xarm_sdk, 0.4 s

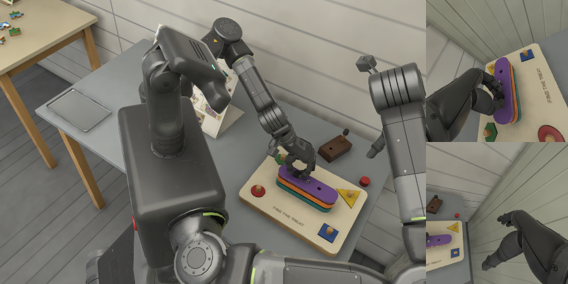R 455 -112 459, 0 0 -100, 100 0 0, 96, tips 15 -12 123, 21 106 124, 4 106 125, -13 107 122, -28 104 102. L 398 92 118, 0 -3 -100, -84 54 -1, 13, tips 15 -32 124, 24 -60 125, 6 -60 125, -10 -43 56, -22 -41 51. Base. Camera -47 -445 1010, 19 62 -76, 96 -28 1
right.set_servo_cartesian([455.4, -112.2, 458.8, 180.0, -0.2, 89.9])
right.set_gripper_position(850)
right.move_thumb(14.9, -12.1, 123.1)
right.move_index(21.1, 105.7, 124.2)
right.move_middle(3.9, 106.3, 125.3)
right.move_ring(-12.5, 106.7, 121.6)
right.move_little(-28.1, 104.4, 102.2)
left.set_servo_cartesian([397.6, 92.1, 117.5, -179.2, -1.4, -122.5])
left.set_gripper_position(117)
left.move_thumb(15.3, -31.9, 124.1)
left.move_index(23.6, -60.2, 125.3)
left.move_middle(5.7, -59.8, 125.0)
left.move_ring(-9.9, -42.8, 55.6)
left.move_little(-21.8, -41.3, 51.0)
base.move(0.0, 0.0, 0.0)

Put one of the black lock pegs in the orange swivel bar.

right.set_servo_cartesian([455.4, -112.3, 458.7, 180.0, -0.2, 89.9])
right.move_thumb(14.9, -12.0, 123.1)
left.set_servo_cartesian([397.6, 92.2, 117.6, -179.2, -1.4, -122.5])
left.set_gripper_position(184)
left.move_thumb(15.2, -26.6, 124.2)
left.move_index(24.0, -65.8, 125.4)
left.move_middle(5.7, -65.8, 125.1)
left.move_ring(-10.1, -42.3, 56.1)
left.move_little(-21.2, -40.9, 51.5)
base.move(0.0, 0.1, 0.0)
